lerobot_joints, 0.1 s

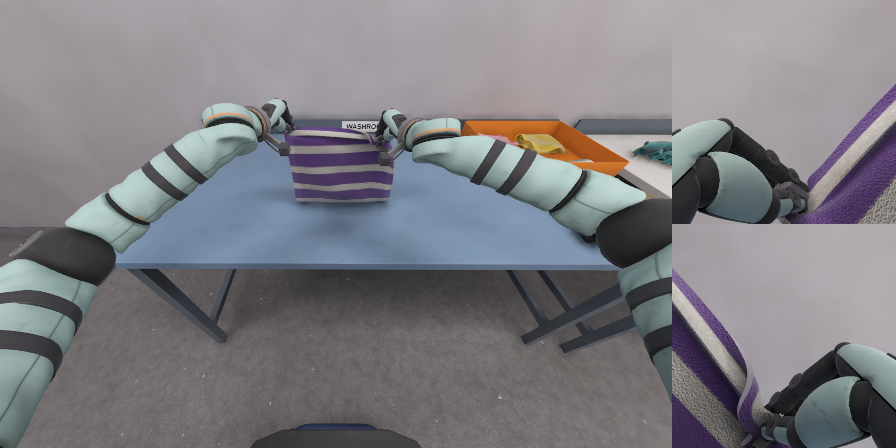R joints 88 52 -64 86 36 -46 80, 743 -112 1038, 62 17 -77, 74 20 64, 0, tips 12 33 105, 18 43 106, 2 42 105. L joints 78 45 -41 85 40 -54 62, 744 116 1059, 63 -17 -76, -73 19 -65, 0, tips 13 -36 105, 19 -41 105, 3 -40 106. Torso joints 179. Base. Head 0 34. Camera 192 0 1295, 69 0 -73, 0 -100 0
{"right_j1.pos": 88.2, "right_j2.pos": 52.5, "right_j3.pos": -63.9, "right_j4.pos": 85.7, "right_j5.pos": 35.7, "right_j6.pos": -46.3, "right_j7.pos": 79.5, "right_grip.pos": 0, "right_thumb_x.pos": 12.3, "right_thumb_y.pos": 33.4, "right_thumb_z.pos": 104.7, "right_index_x.pos": 18.4, "right_index_y.pos": 42.9, "right_index_z.pos": 105.7, "right_middle_x.pos": 2.2, "right_middle_y.pos": 42.5, "right_middle_z.pos": 105.5, "left_j1.pos": 78.0, "left_j2.pos": 45.0, "left_j3.pos": -41.5, "left_j4.pos": 85.1, "left_j5.pos": 39.8, "left_j6.pos": -54.4, "left_j7.pos": 61.6, "left_grip.pos": 0, "left_thumb_x.pos": 12.6, "left_thumb_y.pos": -36.0, "left_thumb_z.pos": 104.5, "left_index_x.pos": 18.9, "left_index_y.pos": -41.4, "left_index_z.pos": 105.3, "left_middle_x.pos": 3.4, "left_middle_y.pos": -40.5, "left_middle_z.pos": 106.0, "t1.pos": 178.8, "forward.pos": 0.0, "left.pos": 0.0, "turn_left.pos": 0.0, "pan.pos": 0.0, "tilt.pos": 34.3}

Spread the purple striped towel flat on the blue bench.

{"right_j1.pos": 86.6, "right_j2.pos": 53.2, "right_j3.pos": -63.2, "right_j4.pos": 88.2, "right_j5.pos": 34.4, "right_j6.pos": -47.8, "right_j7.pos": 81.0, "right_grip.pos": 0, "right_thumb_x.pos": 18.6, "right_thumb_y.pos": 71.8, "right_thumb_z.pos": 79.8, "right_index_x.pos": 14.3, "right_index_y.pos": 15.0, "right_index_z.pos": 88.5, "right_middle_x.pos": 5.0, "right_middle_y.pos": 28.7, "right_middle_z.pos": 96.9, "left_j1.pos": 76.3, "left_j2.pos": 45.6, "left_j3.pos": -41.0, "left_j4.pos": 87.9, "left_j5.pos": 38.9, "left_j6.pos": -55.8, "left_j7.pos": 63.1, "left_grip.pos": 0, "left_thumb_x.pos": 18.9, "left_thumb_y.pos": -73.3, "left_thumb_z.pos": 79.5, "left_index_x.pos": 13.3, "left_index_y.pos": -14.7, "left_index_z.pos": 88.3, "left_middle_x.pos": 4.4, "left_middle_y.pos": -26.6, "left_middle_z.pos": 97.1, "t1.pos": 178.8, "forward.pos": -0.2, "left.pos": 0.0, "turn_left.pos": 0.0, "pan.pos": 0.0, "tilt.pos": 34.2}
